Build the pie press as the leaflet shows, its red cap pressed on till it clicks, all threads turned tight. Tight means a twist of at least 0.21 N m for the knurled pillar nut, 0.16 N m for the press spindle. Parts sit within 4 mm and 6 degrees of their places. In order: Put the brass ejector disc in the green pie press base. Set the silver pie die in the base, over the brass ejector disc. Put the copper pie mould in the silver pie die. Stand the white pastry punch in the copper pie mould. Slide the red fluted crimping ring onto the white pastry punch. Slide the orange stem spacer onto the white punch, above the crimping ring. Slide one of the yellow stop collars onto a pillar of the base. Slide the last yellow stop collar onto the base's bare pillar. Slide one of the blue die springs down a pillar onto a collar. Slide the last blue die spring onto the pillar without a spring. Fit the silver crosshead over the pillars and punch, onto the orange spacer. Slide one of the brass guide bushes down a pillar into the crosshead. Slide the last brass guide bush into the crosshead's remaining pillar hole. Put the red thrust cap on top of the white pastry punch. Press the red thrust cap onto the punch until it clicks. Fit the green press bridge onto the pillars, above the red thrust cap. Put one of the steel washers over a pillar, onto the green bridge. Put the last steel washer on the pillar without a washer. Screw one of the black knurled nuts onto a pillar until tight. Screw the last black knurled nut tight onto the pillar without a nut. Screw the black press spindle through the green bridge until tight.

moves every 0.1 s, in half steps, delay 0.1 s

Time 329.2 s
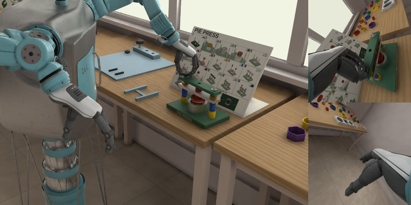C527 R465616428500600500592500460096t515488623i521606624m504606625e370563441 L536642598502600499404502528024t516475624i524435625m506437626e481573670

L496502502498574501500
L497500503498566501500
L497500503499564503500e501514502
Re500500500 L499500503499564503500e505536502
L500500504499566503500e514550497
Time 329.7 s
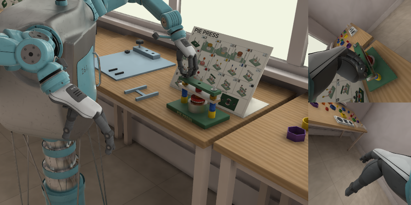C527 R465616427500600500592500460096t515488623i521606624m504606625e370563441 L536642598502600498442502581024t515474624i524436625m506436626e479577673

L498500505499572503500e521550489
L498500505499588503500
L498500505499602503500
L498500505499608503500
L500500504499610503500
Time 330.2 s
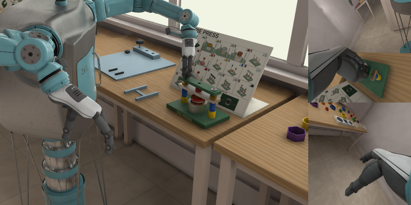C527 R465616427500600500591500460096t515488623i521606624m504606625e370564441 L536642598500600498506502600024t515474624i524435625m506436626e486585667

L500500504499610503500m500511495e568506412
L500500504501610502500
L500500504501610502500e552494405
L500500506501610502500
L502500506503610501500e532490418
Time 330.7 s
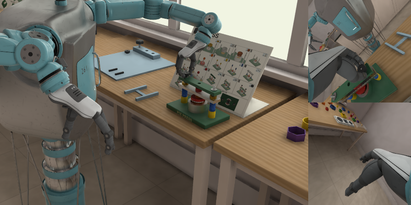C527 R465616427500600500592500460096t515488623i521606624m504606625e370563441 L535642598497600498587503549024t514475624i524436625m507436625e502587645

L502500504503600501500e523474430
L502498504503562501500
Lt503488497m499510496
hold
hold
